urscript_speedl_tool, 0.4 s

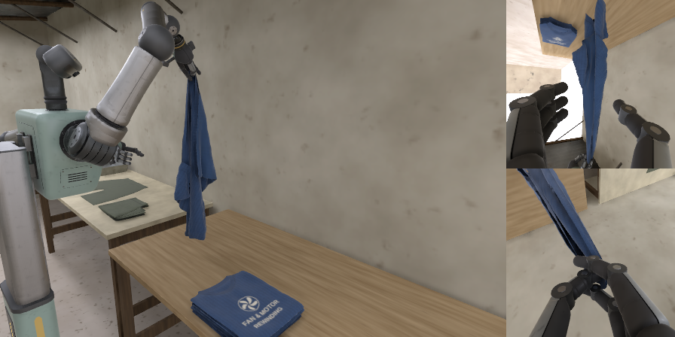R -259 -62 1416, 23 70 68, -64 -42 64, 0, tips 0 10 139, 23 -14 139, 0 20 152, -23 -14 139. L -578 323 1512, 90 33 -30, 32 -3 95, 69, tips 0 44 145, 23 -42 147, 0 -43 147, -23 -42 146. Base. Camera 804, 0 24 97, 100 -1 0

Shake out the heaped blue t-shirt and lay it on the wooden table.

speedl(in_tool([-0.004, -0.015, 0.037, -0.02, 0.10, 0.48]), a=5) # right
rq_move(255) # right
set_thumb([0.000, 0.000, 0.000]) # right
set_index([0.000, 0.000, 0.000]) # right
set_middle([0.000, 0.000, 0.000]) # right
set_ring([0.000, 0.000, 0.000]) # right
speedl(in_tool([0.002, -0.021, 0.045, -0.04, -0.02, -0.05]), a=5) # left
rq_move(115) # left
set_thumb([0.000, 0.000, 0.000]) # left
set_index([0.000, 0.000, 0.000]) # left
set_middle([0.000, 0.000, 0.000]) # left
set_ring([0.000, 0.000, 0.000]) # left
set_base([0.000, 0.000, 0.000])
